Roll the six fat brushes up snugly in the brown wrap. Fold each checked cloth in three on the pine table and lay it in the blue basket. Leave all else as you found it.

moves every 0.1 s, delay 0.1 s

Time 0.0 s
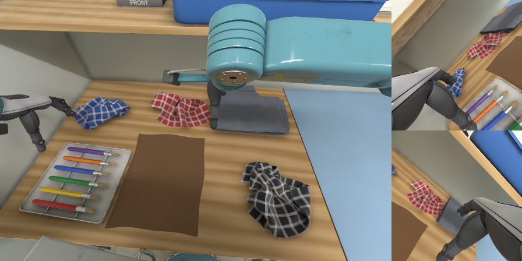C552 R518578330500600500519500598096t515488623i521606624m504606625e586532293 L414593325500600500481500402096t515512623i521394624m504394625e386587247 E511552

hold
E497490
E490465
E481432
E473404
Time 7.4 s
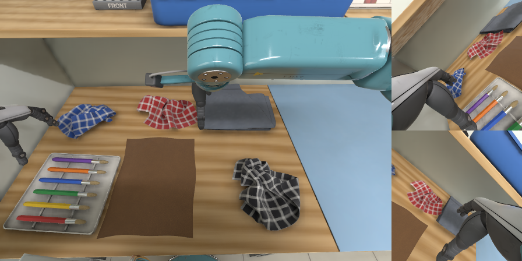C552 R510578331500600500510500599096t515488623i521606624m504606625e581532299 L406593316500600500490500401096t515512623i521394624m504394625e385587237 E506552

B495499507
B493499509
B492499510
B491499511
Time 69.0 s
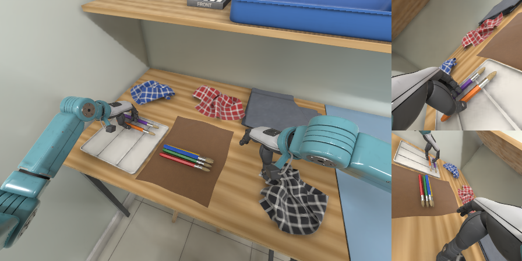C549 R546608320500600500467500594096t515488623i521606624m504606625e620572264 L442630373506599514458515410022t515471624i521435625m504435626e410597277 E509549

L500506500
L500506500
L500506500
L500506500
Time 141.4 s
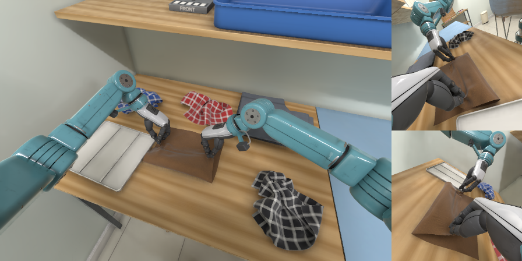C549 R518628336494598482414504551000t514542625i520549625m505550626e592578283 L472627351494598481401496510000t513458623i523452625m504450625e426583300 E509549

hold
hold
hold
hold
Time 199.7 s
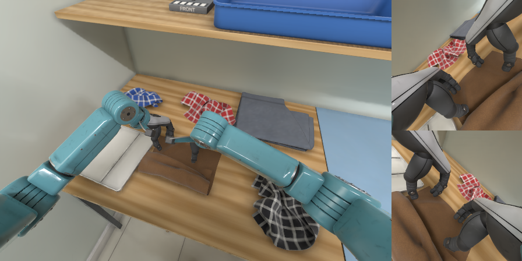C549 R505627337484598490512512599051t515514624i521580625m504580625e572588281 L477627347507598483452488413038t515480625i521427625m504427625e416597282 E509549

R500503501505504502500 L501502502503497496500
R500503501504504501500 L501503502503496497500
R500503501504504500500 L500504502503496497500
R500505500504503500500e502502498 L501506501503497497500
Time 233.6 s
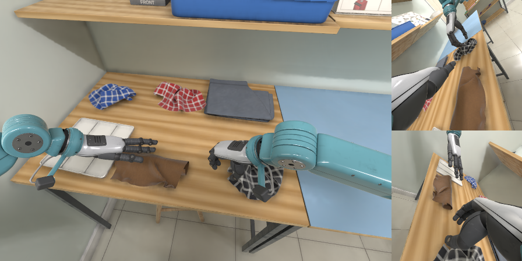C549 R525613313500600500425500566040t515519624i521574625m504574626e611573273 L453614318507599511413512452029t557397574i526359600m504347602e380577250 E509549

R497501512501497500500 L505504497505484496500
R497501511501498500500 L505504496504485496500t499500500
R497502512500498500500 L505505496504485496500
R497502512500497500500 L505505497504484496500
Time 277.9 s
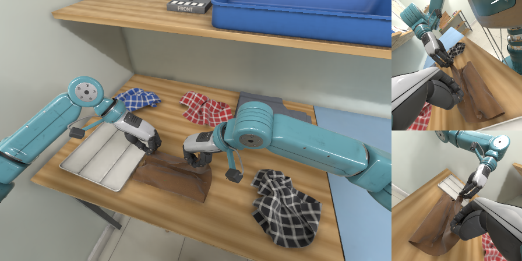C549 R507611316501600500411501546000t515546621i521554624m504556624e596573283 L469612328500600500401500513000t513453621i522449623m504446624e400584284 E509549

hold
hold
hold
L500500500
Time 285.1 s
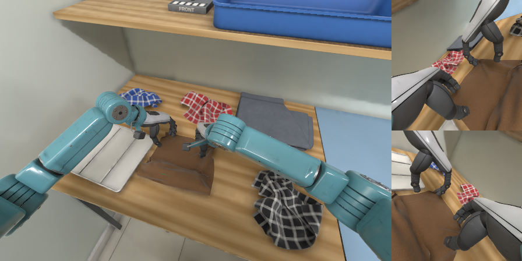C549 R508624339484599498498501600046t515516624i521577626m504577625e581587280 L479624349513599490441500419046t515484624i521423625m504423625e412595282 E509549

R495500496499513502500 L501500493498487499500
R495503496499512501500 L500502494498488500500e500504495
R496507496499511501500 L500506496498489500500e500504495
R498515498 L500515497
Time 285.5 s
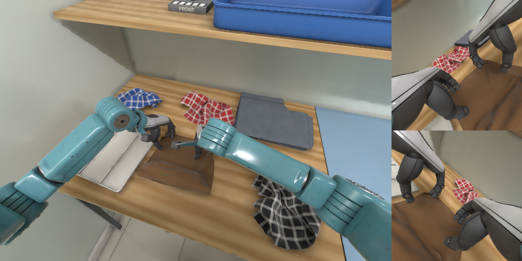C549 R506625338482598500514503599046t515516624i521577626m504577625e576590279 L479625346515598490455498411046t515484624i521423625m504423625e412597279 E509549

R499520499500502500500 L501521498499498500500
R500519500500501500500 L500519500500499500500
R500514500 L500514500
R500507500 L500507500
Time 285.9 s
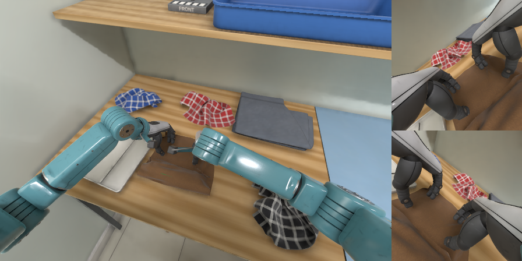C549 R506633337481598500519503598046t515516624i521577626m504577625e575592277 L479633346516598490459497409046t515484624i521423625m504423625e413599276 E509549

hold
R500500500
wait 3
R500501500 L500501500
L500502500
R500502500
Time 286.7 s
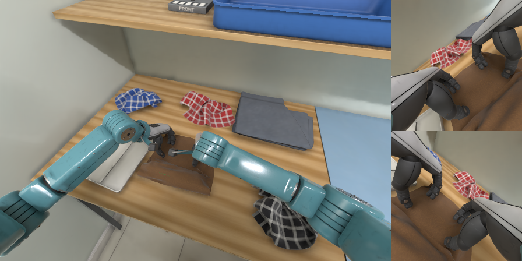C549 R506634337481598500518503598046t515516624i521577626m504577625e575593277 L479634346516598490459497409046t515484624i521423625m504423625e413599276 E509549

R499502500 L501502500
hold
R500502500 L500502499
hold
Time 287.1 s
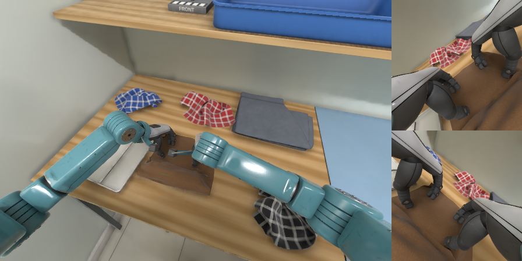C549 R506634337481598501518503598046t515516624i521577626m504577625e574593277 L479634346516598490459497409046t515484624i521423625m504423625e413599276 E509549

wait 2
Rm500501501
R500501499t500498500i500502500m501503501 Lt500502500i500498500m500499501
L500502499m500498501
R499502498t500497500i500503500m500505501 L500502498t500503500i500496500m500496501
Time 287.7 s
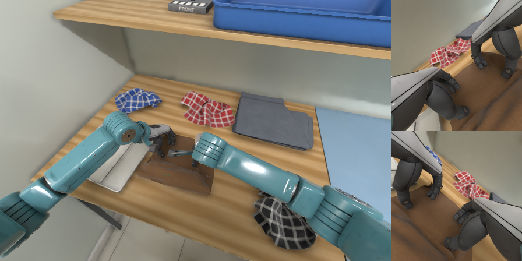C549 R506634337481598501519503598048t515515624i521579626m505578625e574593277 L479634346516598491459498409048t515485624i521422625m504422625e413600276 E509549

R499502498m500505501 L500502497
R499502498t500497500i500503500m500507501 L499502497t500503500i500496500m500494500
R499502498m500507501 L499502498t500503500i500498500
R499502498t500496500i500503500m500509501 L499502498t500504500i500497500m500494500
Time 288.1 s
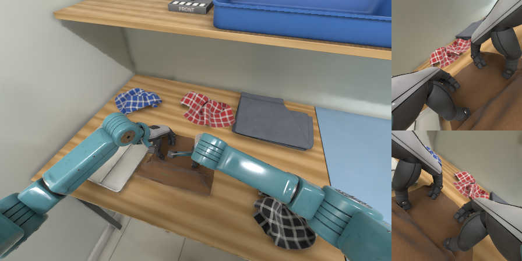C549 R505634337481598501519503598054t515512624i521582626m504581625e574593277 L479634345516598491459498409055t515488624i521418625m504418625e412600275 E509549

R499502498 Lm500494501
R500502498t500496500i500504500m500509501 L500501498t500504500i500496500m500493501
R500503498i500503500 L500501498m500493501
R500503498t500496500i500504500m500508500 L499502498t500504500i500496500m500492501
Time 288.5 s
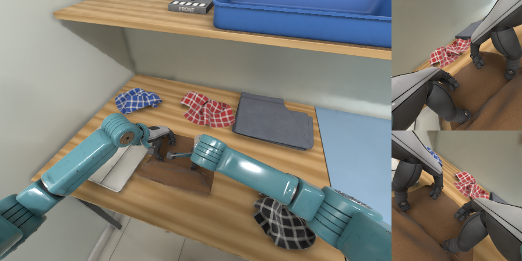C549 R505634336481598501518502598063t515509624i521585626m504587625e574593276 L479634344516598491459498409063t515492624i521414625m504413625e412600275 E509549

R500503498t500497500i500502500 L499502499
R500503498t500496500i500503500m500508500 L499502499t500504500i500497500m500492500
L499502498m500493500
R500503499t500496500i500503500m500507500 Lt500504500i500497500m500492500
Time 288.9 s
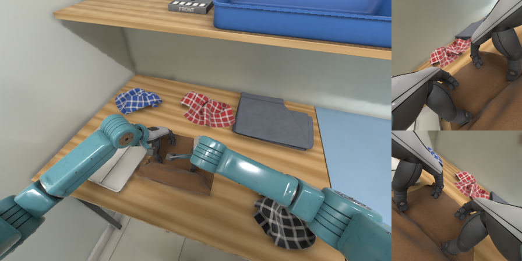C549 R505634335481598501518502598071t515505624i521589626m504592625e574594276 L478634343516598491459498409071t515495625i521411625m504408625e411600274 E509549

R500503498 L500502499
Rt500496500i500504500m499507501 L500502498t500504500i500496500m500493500
R500502499t500496500i500503500 L499502498
R500503498t500495500i500504500m499507501 L499502498t500504500i500497500m500494500
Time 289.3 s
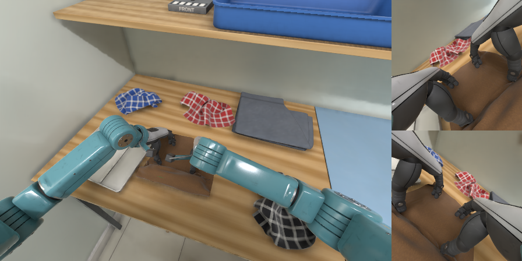C549 R504634334481598501518502598077t515501624i521592626m504595625e574594276 L478634342516598491459498409079t515499625i522407625m504403625e411600273 E509549

R500503498t500497500
L500502499
Rm500503500 Lm500498501
Rt500503500i500499500m500501500
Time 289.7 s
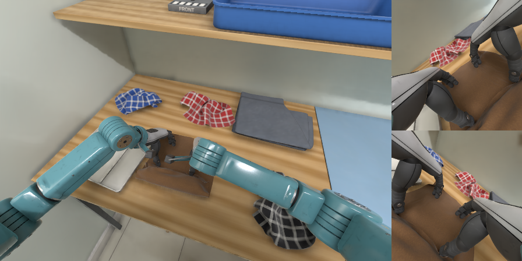C549 R504634333481598501518502598082t515499625i521595626m504597625e574594276 L478634341516598491459498409083t515501625i522406625m504401625e410600273 E509549

Rt500508501i500496501m500498500 Lm500500501
Rt500512501i500493501m500496500 Lm500500501
Rm500495500 Lm500501501
Rt500503500i500498500m500496501 Lt500497500i499503500
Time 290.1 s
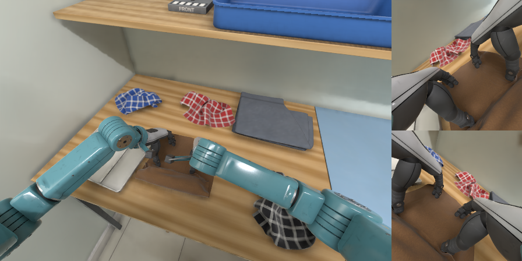C549 R504634334481598501518502598068t515509625i521589627m504596625e574594276 L478634341516598491459498409083t515502625i522406625m504402626e410600273 E509549

Rt500499499i500500499 Lt500493501i499505501m500502500
Rt500489499i500506499m500499501 Lt500490501i500507501m500503500
Ri500506499m500499500 Lt500494501i500504501
L500502500t500499500i500501500
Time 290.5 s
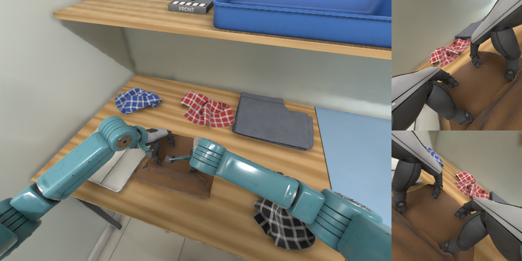C549 R504634334481598501518502598078t515501625i521593626m504596625e574594276 L478634342516598491459498409071t515493626i521412626m504402625e410600273 E509549

Lt500508499i500493499m500503500
hold
Rm500498501 Lm500503500
Lm500503500
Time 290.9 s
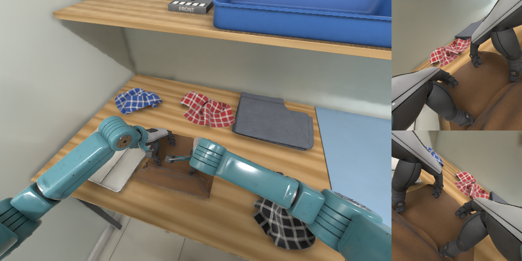C549 R504634334481598501518502598080t515500625i521594625m504596625e574594276 L478634342516598491459498409081t515500625i521406625m504403625e410600273 E509549

Lm500504500
Lt500501500
Rm499497501
Lm500503501
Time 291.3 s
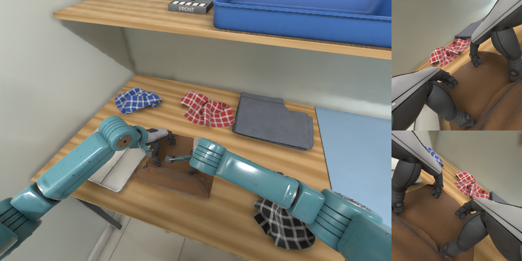C549 R504634334481598502518502598080t515499625i521594625m504595625e574594276 L478634341516598491459498409082t515502625i521405625m504405625e410600273 E509549

hold
hold
Rt500499500i500501500m500498500 Lt500501500i500499500m500501501
R500503498t500498500i500502500m500499500 L500502499i500498500m500500501
Rt500497500i500503500m500501500 L499502498t500503500i500497500m500498501
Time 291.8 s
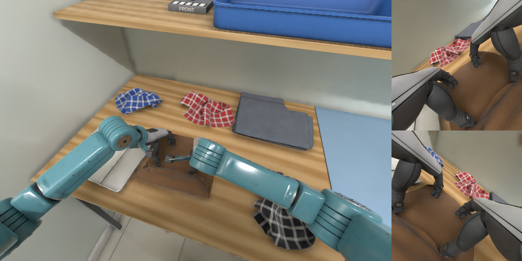C549 R504634334481598502518502598082t515499625i521595625m504596625e574594276 L478634341516598491459498409083t515502625i521404625m504405626e410600273 E509549

R499503497t500497500i500503500m500501500 Lm500498500
R499503497t500497500m500502500 L500503498t500503500i500498500m500497500
R499503497t500496500i500502500m500503501 L500503498i500498500m500496500
R499503497t500495500i500502500m500503501 L499502497t500503500i500497500m500495500
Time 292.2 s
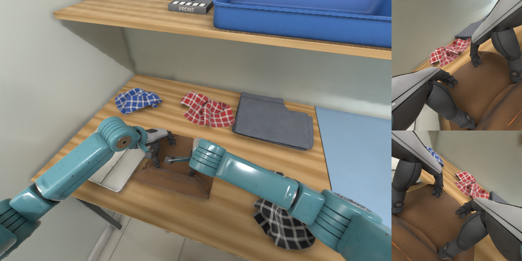C549 R504634333481598502519502598089t515495625i521599625m504599625e574595275 L478634341516598491459498409090t515506625i521400625m504402625e410600272 E509549

R499503497t500494499i500503500m500504501 Li500498500m500495500
R499503497t500494498i500503500m500505500 L500502498t500503500i500498500m500494500
R499503497t499494498m500505500 Lm500494500
R499503497t500494498i500502500m500506500 L499502499t500503499i500498499m501494499
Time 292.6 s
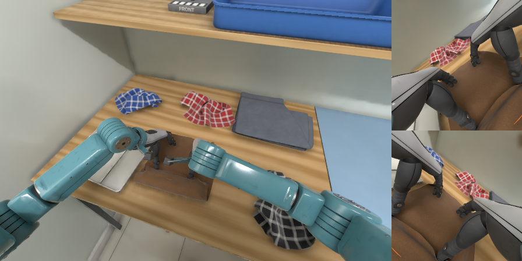C549 R504634332482598501519502598096t515491624i522603625m504602625e574595275 L478634340516598491459498409096t515508624i521397625m504397625e409600272 E509549

Rt500493498m500506500 L499502499m501494499
R499503498t500494498m500506500 L499502499t500503499
L500502499i500499500
Ri500502499 Lm500498500
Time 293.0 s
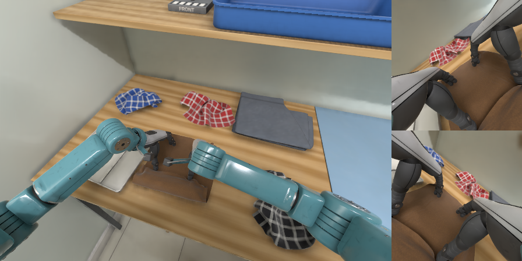C549 R504634331481598501519502598096t515489623i522602625m504605626e574595275 L477634339516598491459498409096t515510624i521396624m505394625e409600271 E509549

R500504499t499495498m500505499 Lt501501500
Lm499499501
Rt500496498 Lm499500501
hold
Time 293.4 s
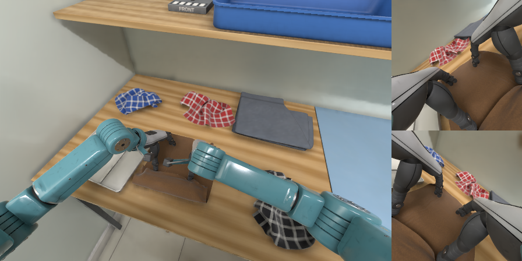C549 R504634331481598501519502598096t515488622i521600626m504607625e574595275 L478634339516598491459498409096t515511623i521396625m504394625e409600271 E509549

Rt501498499 Lm500500501
Rt501499499 Lm500501501
Rt502501500m501502500
Rt501502500 Lt500499500m500501500
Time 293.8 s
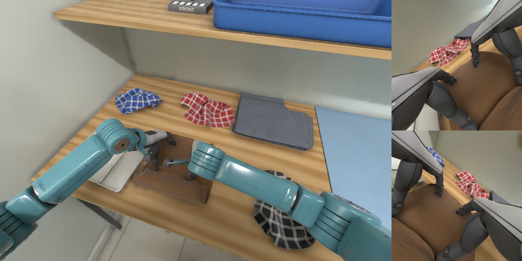C549 R504634331481598501519502598096t516489622i521600626m504607625e574595275 L477634339516598491459498409096t516511623i521396625m504394626e409600271 E509549

R501502501t499503501m500501500 L500502501
R501501502t499503500 L500501502m500502500
R501500504t502501501m500501500 L501499504
R502499506t496499501m500499500 L502498506
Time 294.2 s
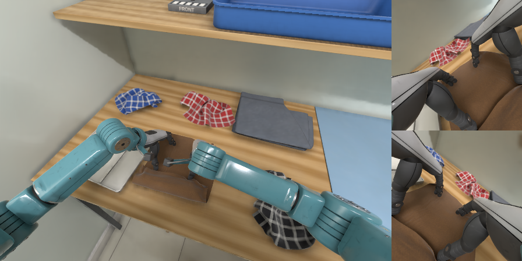C549 R504634331482598501519503598096t516492623i521600626m504607625e574595275 L478634340516598490459498409096t516510624i521396625m504396626e409600272 E509549

R503497508t499497501 L502497508
R503496509 L503496509
R503494509m500499501 L503494509
R502492508 L503492508
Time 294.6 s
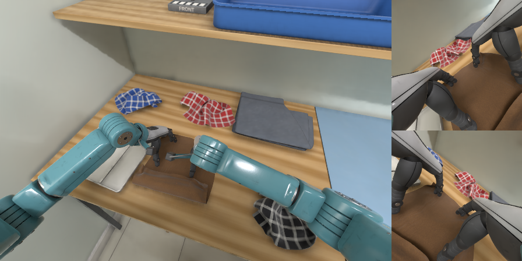C549 R505632335481598500518503598096t515489623i521600626m504606625e574593276 L479632344516598490459497409096t516510623i521396625m504396626e411599275 E509549

R502491507m500499500 L502491507
R502491506 L502491506
R502491505 L502491505
R501491505 L501491505
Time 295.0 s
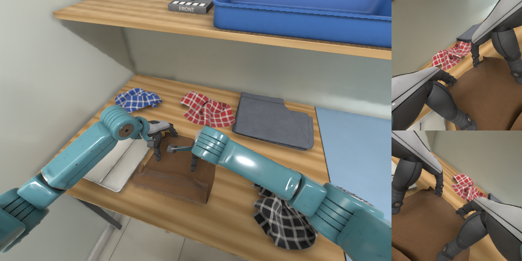C549 R506628338481598500519503598096t515489623i521600626m504605625e574592278 L480628346516598490459497409096t516510623i521396625m504396626e413598278 E509549

R501493505 L501493504
R501495503 L501495503
R501497502e502496503 L501497502
hold
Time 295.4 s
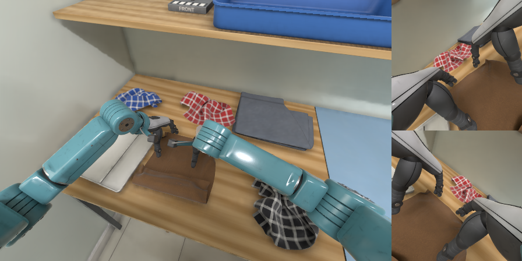C549 R506626339481598500518503598096t515489623i521600626m504605625e575590279 L480626347516598490459497409096t516510623i521396625m504396626e413597280 E509549

hold
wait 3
R500500500500498500500t500504501i500503499m500498500 L500500501500502500500t499496501i500503501m500501500
R501500501500495499500t500510501i500497499m500493500 L500500502501505501500t499489501i500510501m500506500
R502499503501492498500t500514501i500492499m500488500 L499500503502508501500t500485501i500514501m500511500
